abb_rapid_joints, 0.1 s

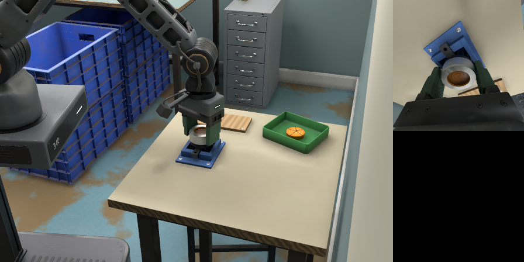R joints 3 36 100 0 44 -57, 533 -27 53, 0 0 -100, -81 59 0, 58. Torso joints 463. Base. Camera 640 -958 623, -11 85 -52, 99 11 -2
MoveAbsJ [3.2,36.3,99.6,-0.2,44.0,-57.0], vmax, fine, tool0;
g_MoveTo 58.1;
Set_torso [462.9];
Set_base [0.0,0.0,0.0];

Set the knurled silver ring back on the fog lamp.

MoveAbsJ [3.1,36.5,99.4,-0.1,44.4,-30.2], vmax, fine, tool0;
g_MoveTo 48.1;
